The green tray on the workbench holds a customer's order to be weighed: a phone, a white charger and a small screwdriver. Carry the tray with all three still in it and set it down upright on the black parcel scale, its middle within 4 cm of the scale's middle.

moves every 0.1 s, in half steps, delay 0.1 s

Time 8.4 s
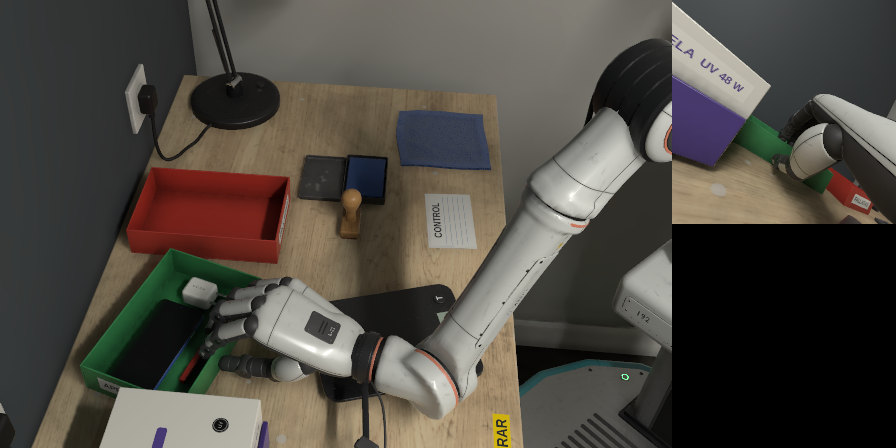C545 R464729414426561527442421520010t522546676i530580678m506575677r482578673l461582655e584629416

R500458500
R503452500
R503454500
R503460500
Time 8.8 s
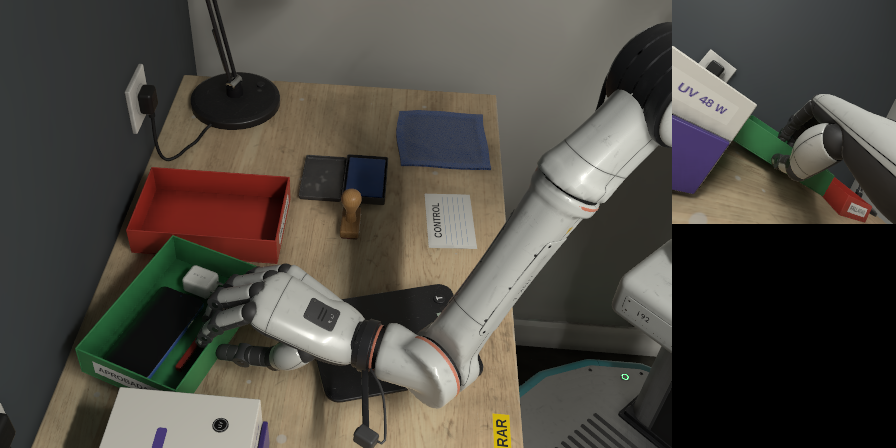C545 R464722414426561527443421521009t522546676i530580678m505574677r482577672l461582654e587624418

R502470501502500504500
R502482501
R502490501
hold
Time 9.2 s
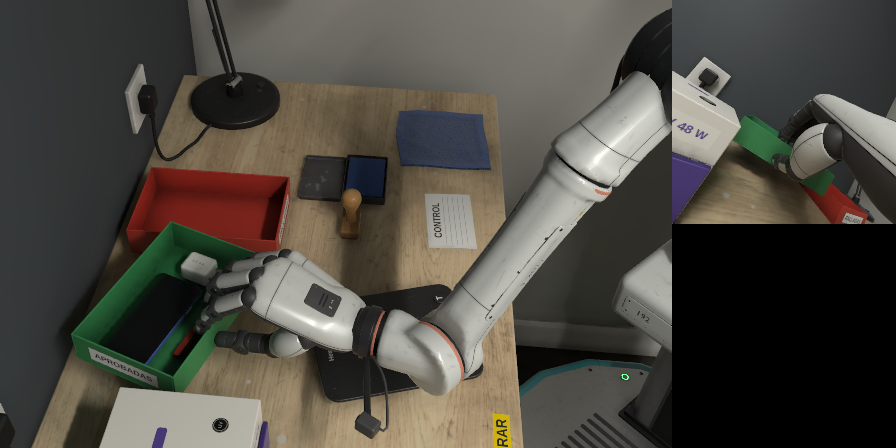C545 R464716414425561527443420521009t522546676i530580678m505574677r482577672l461582654e590621419

R503496500
hold
R503496500
R512494502
R523492504502502501500
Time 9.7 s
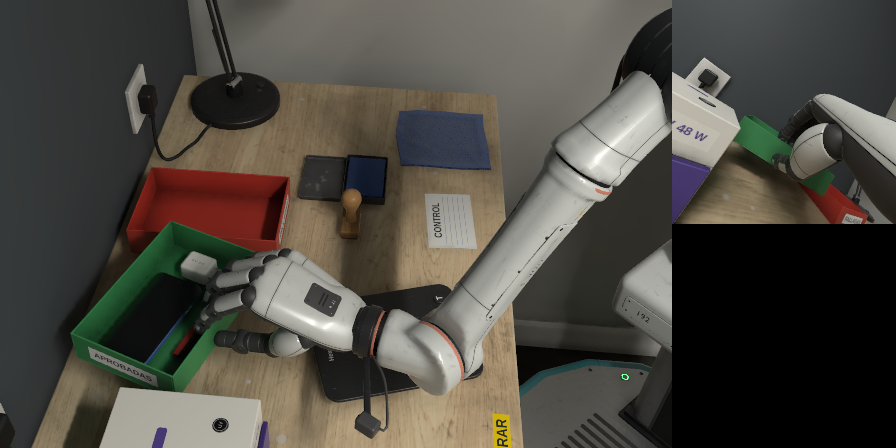C545 R464716414425560527443420521009t522546676i530580678m505574677r482577672l461582654e590621419

R537492502502504501500
R551492501502506501500
R565492497500508500500
R578492495500510500500
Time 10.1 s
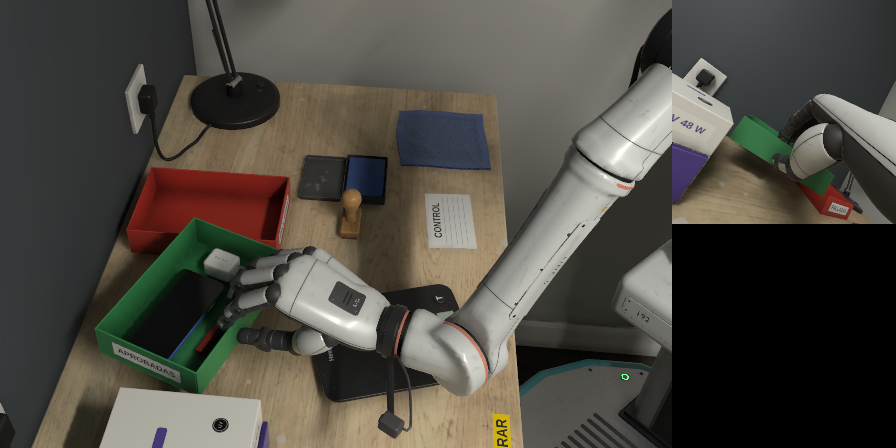C545 R473715414426561529444421523009t522546676i530580678m505574677r482577672l461582654e594618419

R586492488501510498500
R585492485501508498500
R587494484501508498500t500515496i499490496m501498499r500499500
R587498484501508498500
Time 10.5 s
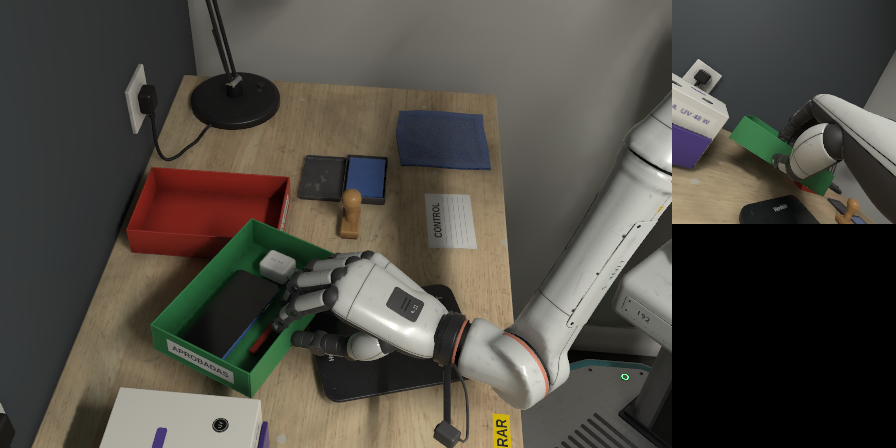C545 R491713412429562533444422527009t522547676i530580678m506574677r482576672l461582654e602612416

R585500483500508497500
R586500481500508497500
R586502481503510497500
R586506481501510498500
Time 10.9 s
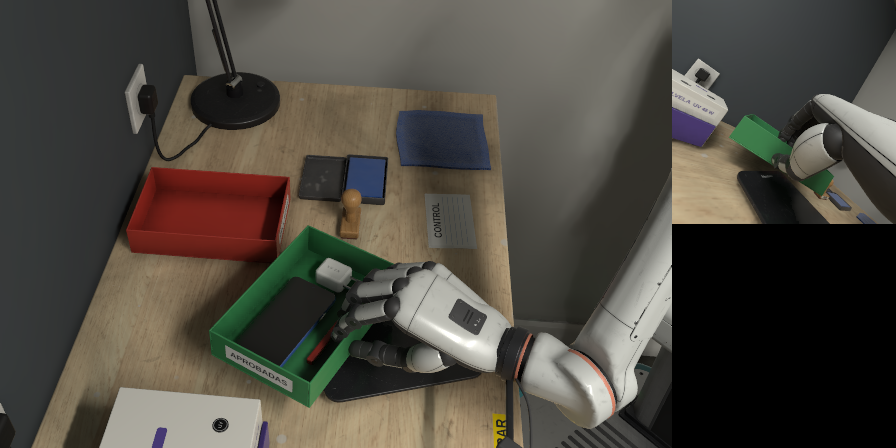C545 R510714408432564536444423531008t522547676i530579677m506574677r482577673l461582654e611609413

R584512481501508498500
R578516485501508498500
R561518489
R542522493
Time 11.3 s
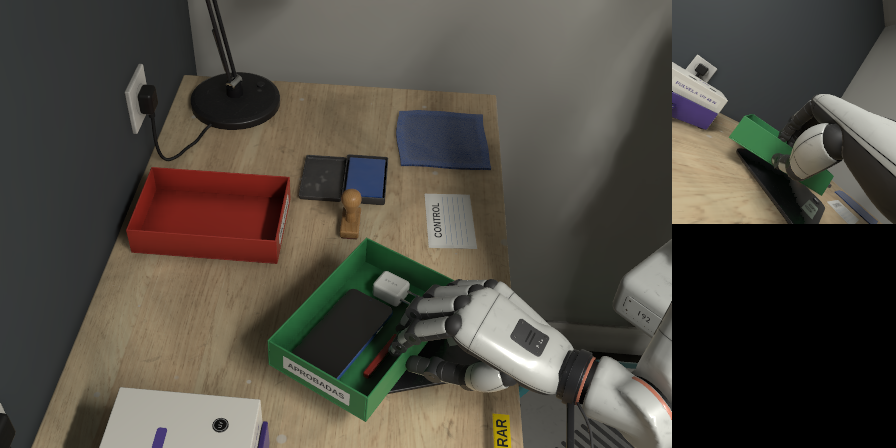C545 R527716404435565539445424534008t522547676i530579677m506574677r482577673l461582654e618608408

R523520498503502500500
R509514502
hold
hold
